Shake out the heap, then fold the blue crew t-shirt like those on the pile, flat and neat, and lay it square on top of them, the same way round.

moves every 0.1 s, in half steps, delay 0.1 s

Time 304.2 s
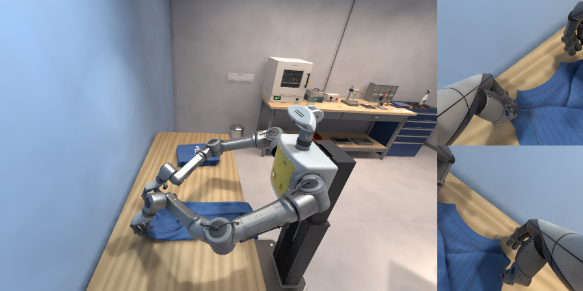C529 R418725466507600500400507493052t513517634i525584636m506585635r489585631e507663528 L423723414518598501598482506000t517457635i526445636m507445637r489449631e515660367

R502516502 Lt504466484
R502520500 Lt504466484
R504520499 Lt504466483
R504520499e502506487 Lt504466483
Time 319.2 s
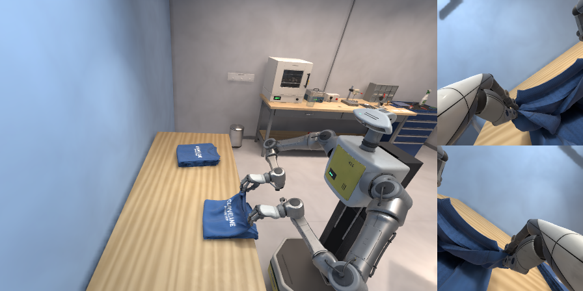C529 R554708479444583496418444494001t517539635i526555636m508559637r489552632e615679570 L558708424443582496582557506000t517457635i526446636m507445637r489449631e629681342

R525538501499500516500t504535484e524530499 L523538502499500516500t504466483
R519536502499500516500t504535484e522526498 L519536502499500516500t504466483
R518536500499500516500t504535484 L518536500499500516500t504466483
R518534500499500516500t504535484 L518534498499500516500t504466483
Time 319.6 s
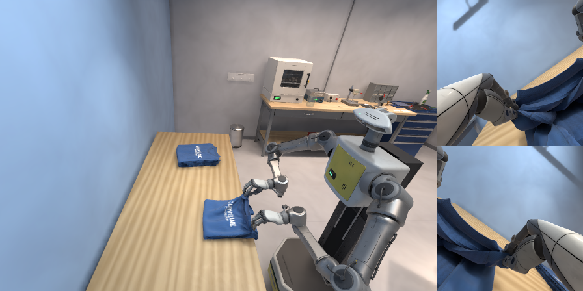C529 R559716479433574496426433495001t517539635i526555636m508559637r489552632e621687569 L563717424433574495574567505000t517457635i526446636m507445637r489449631e635689343

R518534500499500516500t504535484 L518536500499500515500t504466483
R515528501498498513500t504535484 L515530501498500513500t504466483
R508516500499498506500t504535484 Lt504466483
Rt504535484 Lt504466483
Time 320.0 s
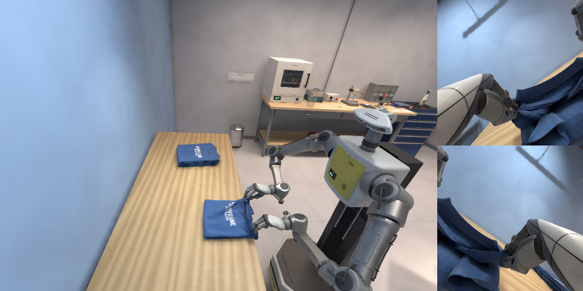C529 R562722479426568495433426495001t517539635i526555636m508559637r489552632e624691569 L565723424426567495567574505000t517457635i526446636m507445637r489449631e638693344

Rt504535484 Lt504466483
Rt504535484 Lt504466483
Rt504535484 L502498500t504466483
Rt504535484 Lt504466483
R500498502t504535484 L500500498t504466483
R498498502t504535484 Lt504466483
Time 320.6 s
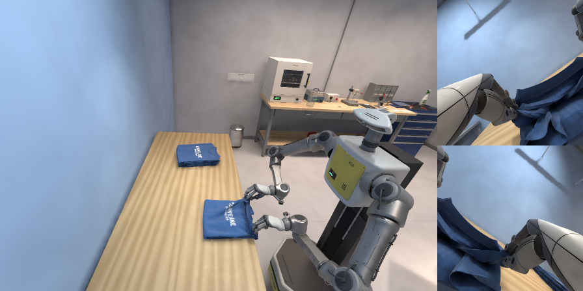C529 R562723479426567495433426495001t517539635i526555636m508559637r489552632e625691569 L565723424426567495567574505000t517457635i526446636m507445637r489449631e639693344

Rt504535484 Lt504466483
Rt504535484 Lt504466483
Rt504535484 Lt504466483
Rt504535484 Lt504466483
R504504499499502504500t504535484 L504502501501500504500t504466483
R510510500498502511500t504535484 L510510500500500510500t504466483e501506506
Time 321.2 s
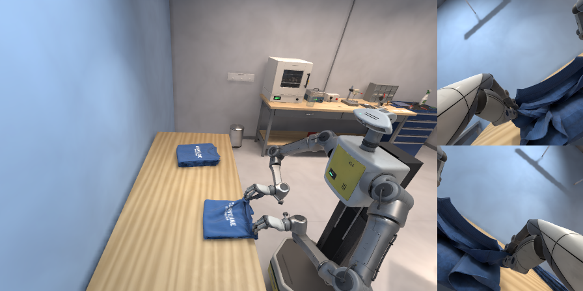C529 R561723480426567495433426495001t517539635i526555636m508559637r489552632e625691569 L565723424426567495567574505000t517457635i526446636m507445637r489449631e639693344

R515516501499500516500t504535484 L514516499499500515500t504466483
R515518501499500516500t504535484e506512491 L513516502499500516500t504466483
R513518502499500516500t504535484 L513518502499500516500t504466483
R512516500499500516500t504535484 L513518502499500516500t504466483
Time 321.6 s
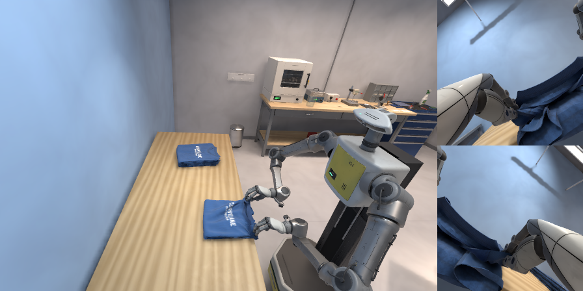C529 R563726480419559495441419496001t517540635i526555636m508559637r489552632e627694567 L567726424419559495559581504000t517457635i526446636m507445637r489449631e640696346

R510512500500500512500t504535484 L510514500498500513500t504466483
R506506501t504535484 L506504501t504466483
Rt504535484 Lt504466483
Rt504535484 L502498500t504466483
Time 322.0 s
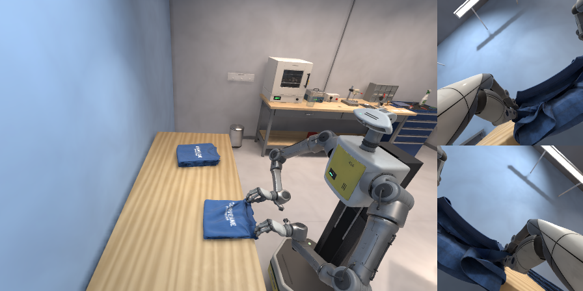C529 R565728480415553495447415496001t517540635i526555636m508559637r489552632e628696566 L568728425415553494553585504000t517457635i526446636m507445637r489449631e641697347

Rt504535484 Lt504466483
Rt504535484 Lt504466483
Rt504535484 Lt504466484
R504498499t503527489i496486494m498493495r500504501 L504500501t503474488i496513494m499507495r500495501
R506500499t500505496i499506500m499507498r500511501 Lt499497497i499495500m500492498r500483501
R506500501t498487499i500521501m499517498r500521500 L506500501t497517500i499484500m499484499r500478501
R506500501t497481500i498520499m500514499r500522499 L506500499t496522500i499480500m499482499r500478500
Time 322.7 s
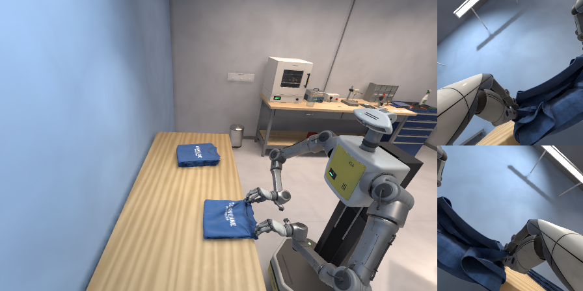C529 R565728480415553495447415496004t517541633i526559636m507564635r489560632e628696566 L569728425415553494553585504000t517457634i527442636m507439636r489437632e642698347

R506500501t497481501i498517499m500513500 L506500501t497520500i498481499m499483499r500489499
R506500501t499492500i499507499m500505500r500507500 L506500501t499508499i498485498m500490499r500495499
R506500501 L506500501t500501500i499493499m500497500
R506500501t500501500r500501500 L506500501i500497500
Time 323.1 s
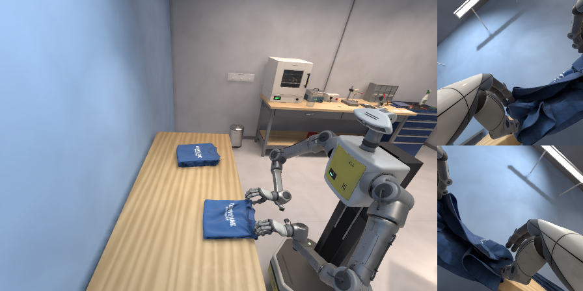C529 R566729480415553495447415496041t514522634i524579635m507579635r489579632e629697566 L570729425415553494553585504042t514478634i524419634m506420635r489422632e642698347

R506500499 L506500501t500498501i500496501m500499501
R506500499 L506500501t501493500i500500501m501500500r500502500
R506500501 L506500499t501489498i500504500m500502499
R506500501 L506500501t501490498i500506500m500504499r500503500
